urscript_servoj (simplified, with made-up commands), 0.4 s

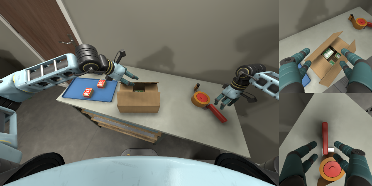R joints 70 81 -82 88 -96 90 77, 396 -505 115, -20 -7 -98, -36 93 0, 42, tips 19 -29 131, 19 29 131, -19 29 131, -19 -29 131. L joints 76 52 -71 125 -110 64 -64, 479 58 264, 44 -47 -77, -73 -68 0, 77, tips 19 46 131, 19 -47 131, -19 -47 132, -19 47 132. Torso joints 788. Base. Head 0 55. Camera 125 -1 617, 57 0 -82, 0 -100 0
right: servoj([1.2166, 1.4067, -1.4250, 1.5446, -1.6675, 1.5734, 1.3470])
right: rq_move(159)
right: set_thumb([0.019, -0.029, 0.131])
right: set_index([0.019, 0.029, 0.131])
right: set_middle([-0.019, 0.029, 0.131])
right: set_ring([-0.019, -0.029, 0.131])
left: servoj([1.3211, 0.9088, -1.2461, 2.1764, -1.9177, 1.1227, -1.1150])
left: rq_move(79)
left: set_thumb([0.019, 0.046, 0.131])
left: set_index([0.019, -0.047, 0.131])
left: set_middle([-0.019, -0.047, 0.132])
left: set_ring([-0.019, 0.047, 0.132])
set_torso([0.788])
set_base([0.000, 0.000, 0.0000])
set_head([0.0013, 0.9598])

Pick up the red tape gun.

right: servoj([1.0931, 1.3251, -1.4794, 1.4439, -1.6911, 1.3854, 1.3360])
right: rq_move(160)
left: servoj([1.3221, 0.9094, -1.2450, 2.1771, -1.9160, 1.1236, -1.1152])
left: rq_move(78)
left: set_thumb([0.019, 0.047, 0.131])
left: set_ring([-0.019, 0.047, 0.131])
